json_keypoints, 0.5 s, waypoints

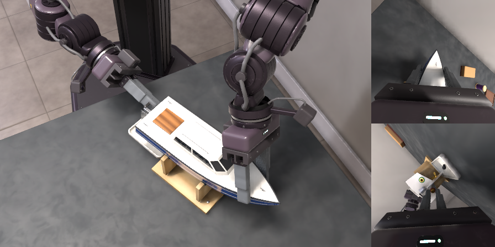R 464 267 74, 38 88 -27, -65 6 -76, 13. L 585 497 99, 50 26 -82, 85 -35 40, 56. Camera 915 474 781, -51 -16 -85, -31 95 1
{"right": {"points": [417.9, 161.4, 105.6, 474.6, 266.6, 86.1, 453.4, 268.4, 61.5]}, "left": {"points": [524.9, 465.1, 198.0, 617.3, 483.6, 114.5, 553.1, 510.3, 83.9]}}

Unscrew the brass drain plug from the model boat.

{"right": {"points": [417.4, 161.4, 105.4, 467.3, 268.5, 82.2, 459.0, 266.6, 64.1]}, "left": {"points": [524.8, 465.2, 197.5, 614.6, 484.6, 112.9, 555.9, 509.1, 84.8]}}
